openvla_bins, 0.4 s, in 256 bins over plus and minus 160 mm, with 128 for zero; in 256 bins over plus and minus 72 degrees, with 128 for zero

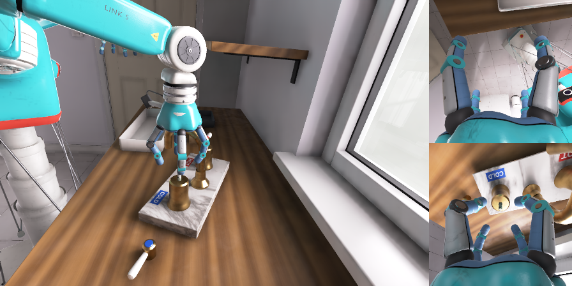R -75 34 440, -8 90 43, 97 -3 25, 64, tips 0 -38 123, 39 0 123, 0 39 123, -39 0 123. L -430 -408 933, -9 90 44, 67 38 -64, 126, tips 0 73 123, 73 0 123, 0 -73 123, -73 0 123. Base. Camera 379, 9 -89 -44

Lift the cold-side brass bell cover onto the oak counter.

127 142 135 128 128 128 128 128 128 128 128 128 128 128 128 128 128 128 128 128 128 128 128 128 128 255 128 128 128 128 128 128 128 128 128 128 128 128 128 128 128
